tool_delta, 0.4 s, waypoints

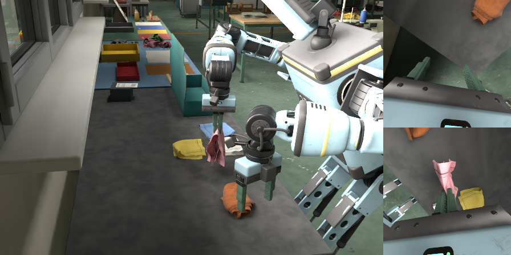R 98 541 1244, -1 100 0, -100 -1 3, 3. L 167 550 824, 0 100 -1, 83 0 55, 80. Base. Camera 710, 1 40 92, 100 -2 0

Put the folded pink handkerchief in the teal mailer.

R435491458500500556497 L500500500 B500500500
